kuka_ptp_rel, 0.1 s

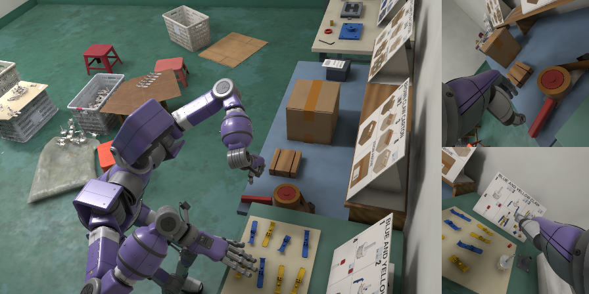R joints 118 66 -54 122 69 -92 50, 513 -252 312, 14 0 -99, 99 -1 14, 30, tips 55 104 74, 27 143 97, 4 153 102, -17 145 98. L joints 150 40 -120 117 90 -104 143, 451 224 160, -14 1 -99, -26 -97 3, 46, tips 15 -16 125, 21 -77 125, 4 -77 125, -12 -78 121. Torso joints 336. Base. Camera 860 -773 1326, -35 65 -67, 93 35 -14

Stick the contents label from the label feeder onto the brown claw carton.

R: GRIP(29.7)
L: PTP_REL {A1 1.20, A2 1.47, A3 0.53, A4 1.49, A5 -1.65, A6 0.48, A7 -3.86}
L: GRIP(45.9)
